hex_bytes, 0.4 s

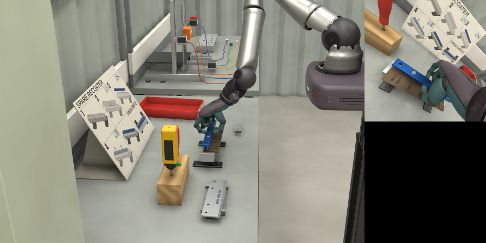R 74 675 1462, -2 100 -2, -99 -2 16, 10, tips 17 30 106, 18 64 107, 7 45 63, -10 41 57, -22 41 51. Base. Camera 752, -1 39 92, 100 3 0

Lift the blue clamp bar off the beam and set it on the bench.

80581B793800800800FFF8008008008008008008008008007FF81A7F2800800800800800800
